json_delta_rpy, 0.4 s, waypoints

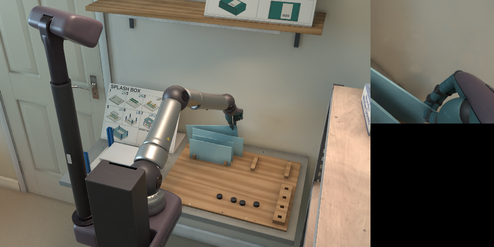R 814 -111 155, 7 -15 -99, 100 7 7, 0, tips 15 39 124, 23 52 126, 7 53 125, -10 42 56, -22 42 51. Base. Camera -816 -474 1202, 80 30 -53, 35 -94 -1

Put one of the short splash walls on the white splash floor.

{"arm": {"position": {"x": -3.8, "y": -3.8, "z": -5.5}, "rotation": {"roll": 1.1, "pitch": 0.4, "yaw": -1.2}, "thumb": {"thumb_x": 2.0, "thumb_y": 16.0, "thumb_z": -6.0}, "index": {"index_x": -2.0, "index_y": -9.0, "index_z": -4.0}, "middle": {"middle_x": -1.0, "middle_y": -8.0, "middle_z": -4.0}, "ring": {"ring_x": 0.0, "ring_y": 1.0, "ring_z": -1.0}, "little": {"little_x": 0.7, "little_y": -0.8, "little_z": 0.5}}, "base": {"forward": 0.1, "left": 0.0, "turn_left": 0.0}}
